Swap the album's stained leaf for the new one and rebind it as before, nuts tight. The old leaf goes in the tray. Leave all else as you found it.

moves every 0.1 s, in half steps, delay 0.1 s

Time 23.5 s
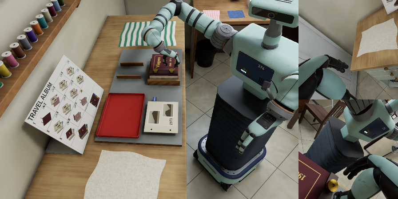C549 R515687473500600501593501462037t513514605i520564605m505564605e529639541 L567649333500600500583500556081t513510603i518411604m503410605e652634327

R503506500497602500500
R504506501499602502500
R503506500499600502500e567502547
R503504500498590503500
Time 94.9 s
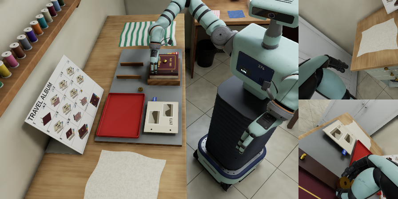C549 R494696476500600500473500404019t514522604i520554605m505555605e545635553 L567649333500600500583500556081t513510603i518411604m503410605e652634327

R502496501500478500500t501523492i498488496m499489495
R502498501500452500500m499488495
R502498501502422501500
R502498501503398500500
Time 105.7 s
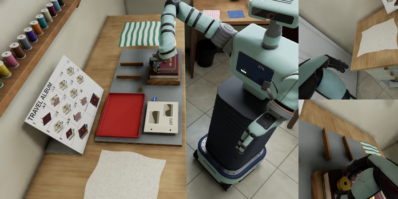C549 R494696476500600500461500592035t513516605i520564606m505563606e520633522 L567649333500600500583500556081t513510603i518411604m503410605e652635327

R503496502500604500500
R503498502500602500500
R502498501502604501500
R502498501500604500500
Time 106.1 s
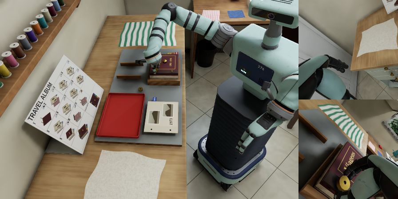C549 R495696476500600500540500592035t513515605i519564606m505563606e517637517 L567649333500600500583500556081t513510603i518411604m503410605e652635327

R502498501499602502500
R502498504499602502500
R502498504500604500500
R502498504500604500500
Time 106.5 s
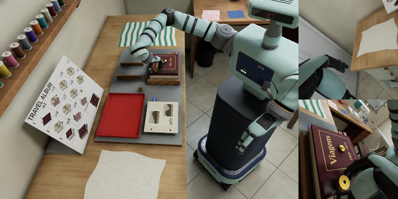C549 R494696476500600501594500534035t513515605i519564606m505563606e516647524 L567649333500600500583500556081t513510603i518411604m503410605e652635327

R503498502499604502500e522524555
R503498502499604502500
R503498500499604502500
R503498500499604502500
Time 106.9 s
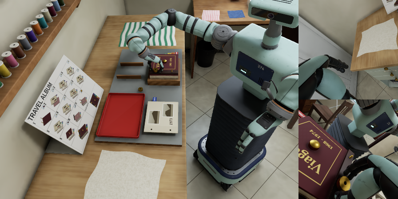C549 R494696477500600501594500465035t513515605i519564606m505563606e521650534 L567649333500600500583500556081t513510603i518411604m503410605e652634327

R503496500498606503500
R503496500498606503500
R504496501498606503500
R504496501498604503500
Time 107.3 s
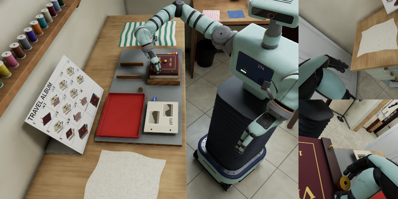C549 R494696477500600502529502404035t513515605i519564606m505563606e537641550 L567649333500600500583500556081t513510603i518411604m503410605e652635327

R504496498498596503500
R504496498496560502500
hold
hold
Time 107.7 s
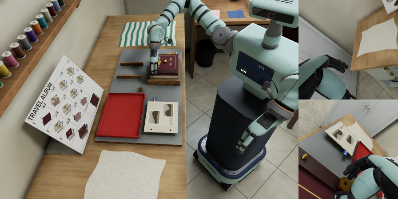C549 R495696476500600500473500404035t513515605i519564606m505563606e545635553 L567649333500600500583500556081t513510603i518411604m503410605e652635327

hold
hold
hold
Rt500506500i500494500m501494500
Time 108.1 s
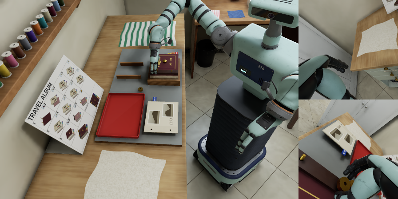C549 R494696476500600500473500404035t513515605i519564606m505563606e545635553 L567649333500600500583500556081t513510603i518411604m503410605e652635327

hold
Ri500494500m500494500
Rt500505500i500494500m500494500
Rt499500500i500494500m500494500
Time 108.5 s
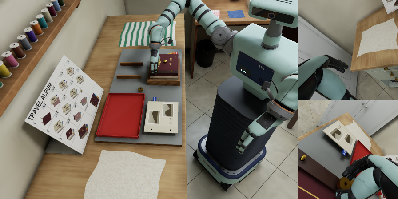C549 R495696476500600500473500404025t513520605i519558606m506557606e545635553 L567649333500600500583500556081t513510603i518411604m503410605e652635327

Rt500499500i500494500m500494500
Rt500502499i500498499m500498499
Rt501513497i500496498m499495497
Rt502522494i499492497m499491496
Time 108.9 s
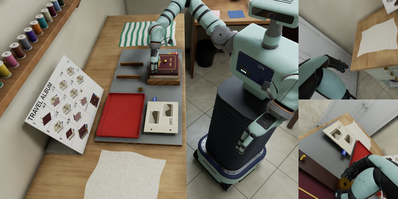C549 R495696476500600500473500404021t513519605i520553606m506554606e545635553 L567649333500600500583500556081t513510603i518411604m503410605e652635327

Rt502527491i498489497m499488495
R502496501500488500500t501522493i498490497m500489495
R503496500500466500500t500516495i499492497m500491496
R500498500500438500500
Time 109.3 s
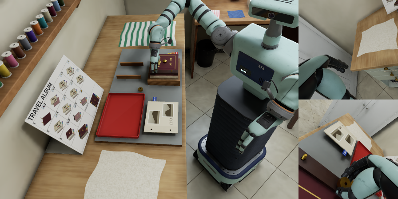C549 R495696476500600500481500402018t514523604i519553605m505554606e544637553 L567649333500600500583500556081t513510603i518411604m503410605e652635327

R502498501503408500500t500517495
R502498501502390501500t500520494i499491498m500490496
R500498500500384500500t500522492i498490497m500489495e424552444
R500498500501384498500t501524491i498489496m500488494
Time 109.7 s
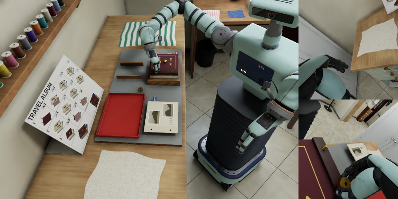C549 R495696477499600501540501409018t514523604i520553605m505554605e534644548 L567649333500600500583500556081t513510603i518411604m503410605e652635327

R501498498501384498500
R501498498503386500500
R501496498502386501500m499487495
R502496497502386501500
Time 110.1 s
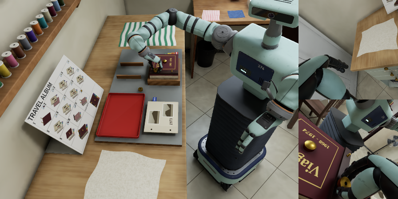C549 R494696477500600500599500484017t514523604i520553605m506554605e518650529 L567649333500600500583500556081t513510603i518411604m503410605e652634327

R504496498502386501500
R504496498502384501500e492442445
R504496498502384501500
R504496498503384502500t499523491
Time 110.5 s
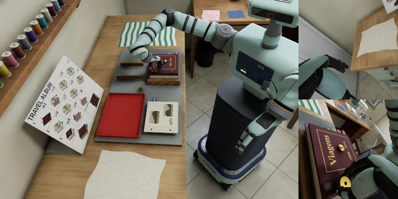C549 R494696477500600499582500558018t515523604i520553605m506554605e516642521 L567649333500600500583500556081t513510603i518411604m503410605e652634327

R504496498503384502500
R503496500502384501500
R503496500500384500500
R504496501500384500500
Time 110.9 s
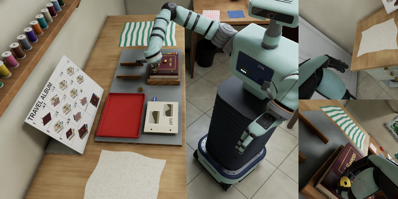C549 R494696476500600500496500600017t515524604i520553605m506554606e520632520 L567649333500600500583500556081t513510603i518411604m503410605e652634327

R504496501500384500500t499522492i498488496
R504496501500384500500
R504496501500384500500
R504496501499410502500
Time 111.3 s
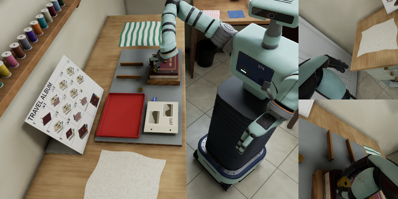C549 R494696476501600501427500569017t514523604i520553605m506554606e525632531 L567649333500600500583500556081t513510603i518411604m503410605e652634327

R504496501499458502500
R504496501
hold
hold
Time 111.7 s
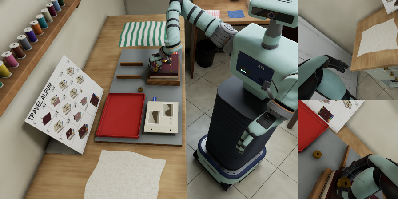C549 R494696476500600501406499534017t514524604i520553605m506554606e530635540 L567649333500600500583500556081t513510603i518411604m503410605e652634327

Rt499511497i499494498m499493497
R503496502497502500500t501500500i500500501m500499500
R504496501497506500500t500499500i500501500m500501500
R504496501500510500500t500499500i500501500m500501500
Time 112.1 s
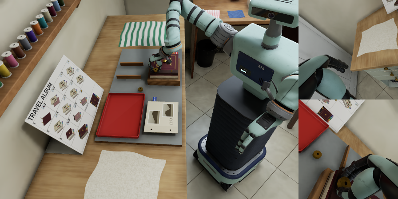C549 R494696476500600500406500535020t514522604i521554606m506556606e530635540 L567649333500600500583500556081t513510603i518411604m503410605e652634327

R502498501500520500500t500498499i500502499m500501499
R502498501499536502500t500497500i500502500m500502500
R502496501499566502500t500493500i499508500m500508499e470480445
R500496500500592500500t499495501i499507500m500506500
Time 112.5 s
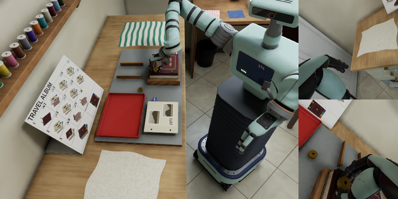C549 R495696477500600500417500556025t514520604i521557605m506558606e526632533 L567649333500600500583500556081t513510603i518411604m503410605e652634327

R501496498500602500500
R503498500502604501500t499499500i500501500
R502498501502606501500
R502498501500604500500
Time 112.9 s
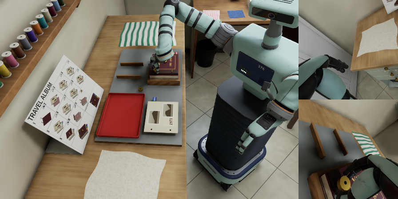C549 R494696476500600500471500596035t513515605i520563605m506564606e521631522 L567649333500600500583500556081t513510603i518411604m503410605e652634327

R503498502500604500500
R503498502500604500500
R500498503500602500500
R500498503500602500500
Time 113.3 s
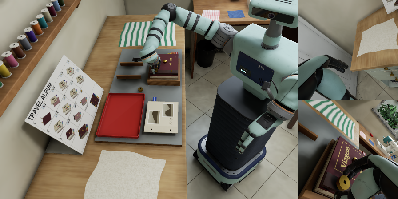C549 R495696476500600500559500581035t513515604i520563605m506564606e517638518 L567649333500600500583500556081t513510603i518411604m503410605e652634327

R503498502499604502500
R503498502499604502500
R502498504500604500500
R502498504499604502500
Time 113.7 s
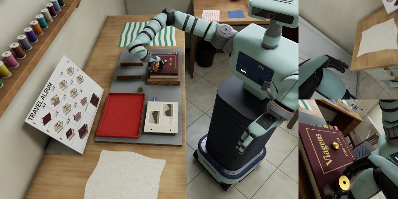C549 R495696476500600501597500524035t513515604i520563605m506564606e517645524 L567649333500600500583500556081t513510603i518411604m503410605e652634327

R502498501499602502500
R503496500499604502500
R503496500499606502500
R504496501498606503500
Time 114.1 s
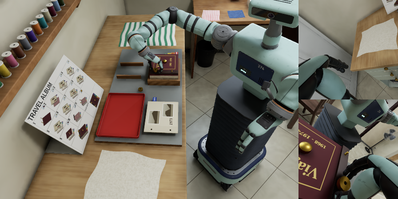C549 R494696477500600502584501446035t513515604i520563605m506564606e524648537 L567649333500600500583500556081t513510603i518411604m503410605e652634327

R504496501498604503500
R503496500496604502500
R503498500498604503500
R503498500498596503500
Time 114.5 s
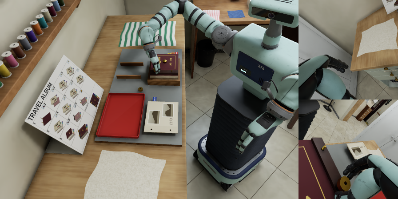C549 R495696477501600501519501402035t513515604i520563605m506564606e537641550 L567649333500600500583500556081t513510603i518411604m503410605e652634327

R504496498496560502500
hold
hold
hold
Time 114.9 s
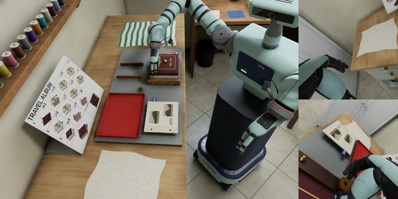C549 R495696476500600500472500404035t513515604i520563605m506564606e545636553 L567649333500600500583500556081t513510603i518411604m503410605e652635327

hold
hold
Rt500505500i500495500m499494499
R503496500
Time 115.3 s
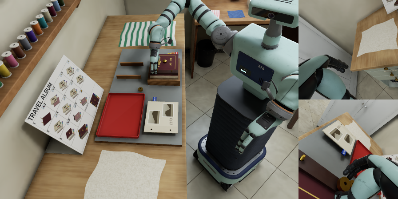C549 R495696476500600500473500404035t513515604i520563605m506564606e545636553 L567649333500600500583500556081t513510603i518411604m503410605e652634327

Rt500505500i500494500m500494500
Rt500504500i500494500m500495500
Rt500499500i500494500m500495500
Ri500494500m500495500
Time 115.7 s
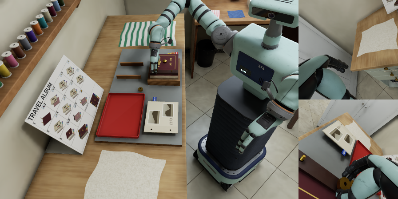C549 R495696476500600500473500404023t513520605i520555606m505556605e545636553 L567649333500600500583500556081t513510603i518411604m503410605e652635327

Rt500501500i500498500m500499500
Rt501510498i499495498m500496498
Rt501520495i498492497m500492496
Rt502526492i498489496m499489495
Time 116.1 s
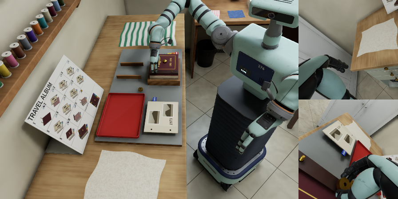C549 R495696476500600500473500404020t513520604i520553605m505554605e545636553 L567649333500600500583500556081t513510603i518411604m503410605e652635327

R502496501500488500500t502524492i498489496
R502496501502466501500t501517495i498491497m499491497
R500498503502438501500t500516495
R500498503502408501500t500518494i498489496m500490496
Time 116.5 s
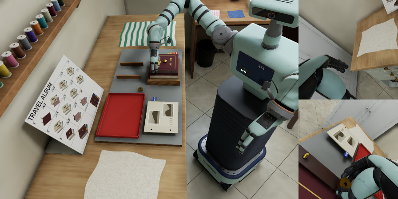C549 R495696476500600500485500401018t514522604i520553605m505554605e544637553 L567649333500600500583500556081t513510603i518411604m503410605e652634327

R500498500500390500500t500521493i499488496m500489495
R500498500501384498500t500523492i498487496m500488495e424544441
R500498500501384498500
R500498500502384501500
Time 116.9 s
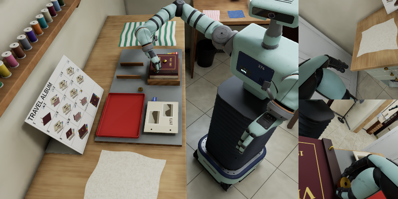C549 R495696477499600500559500419018t513523604i520552605m505554605e530645544 L567649333500600500583500556081t513510603i518411604m503410605e652635327

R500498500502384501500
R501498498503386500500
R501498496503386500500
R501498496503384502500
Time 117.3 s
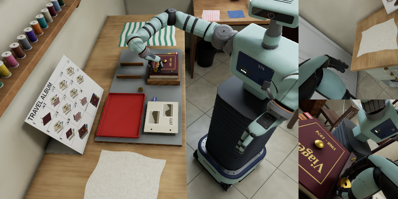C549 R495696477500600499600500495018t513522604i519552606m505553605e519649529 L567649333500600500583500556081t513510603i518411604m503410605e652635327

R502496497503384502500
R502496497503386500500
R502496497502384501500
R504496498502384501500
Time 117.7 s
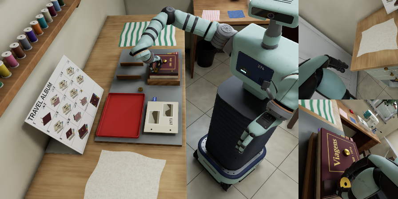C549 R494696477500600500559500581017t514523604i519552606m505553605e517637518 L567649333500600500583500556081t513510603i518411604m503410605e652635327

R506496499502384501500t499523492i499487495
R506496499502384501500
R504496501502384501500
R504496501500384500500
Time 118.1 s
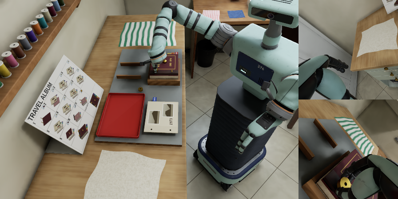C549 R494696476500600500485500599017t513523604i521552605m505553605e520632520 L567649333500600500583500556081t513510603i518411604m503410605e652635327

R506496502500384500500i497489496
R506496502500384500500
R506496502500412500500
R505494503499458502500
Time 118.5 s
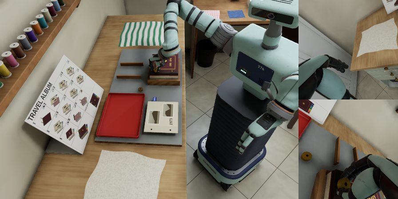C549 R494695476500600501410499543017t512523604i520552605m505554605e530634539 L567649333500600500583500556081t513510603i518411604m503410605e652635327

R505492503
R504492501
hold
hold
